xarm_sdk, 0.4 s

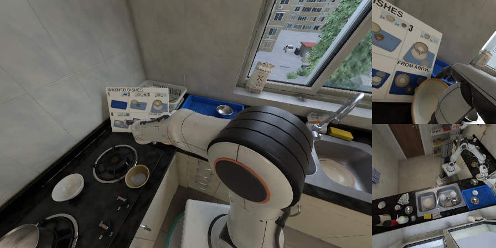R 525 361 908, 30 6 -95, 90 -35 26, 136, tips 30 -43 163, 30 150 173, 5 171 159, -21 176 162, -52 171 125. Base. Camera 21 168 1480, 70 9 -71, 13 -99 0
arm.set_servo_cartesian([525.4, 361.0, 907.8, 164.7, -9.2, 71.0])
arm.set_gripper_position(850)
arm.move_thumb(29.6, -43.1, 162.9)
arm.move_index(30.4, 150.3, 172.8)
arm.move_middle(5.3, 170.9, 158.7)
arm.move_ring(-20.8, 176.1, 162.0)
arm.move_little(-51.8, 171.0, 125.4)
base.move(0.0, 0.0, 0.0)

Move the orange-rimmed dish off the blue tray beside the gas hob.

arm.set_servo_cartesian([525.1, 353.7, 901.4, 160.6, -9.6, 76.7])
arm.move_thumb(29.5, -42.7, 163.3)
arm.move_index(30.6, 149.1, 173.5)
arm.move_middle(5.8, 170.5, 159.2)
arm.move_ring(-20.5, 175.2, 162.7)
arm.move_little(-51.5, 170.3, 126.2)
base.move(0.0, 0.1, 0.0)
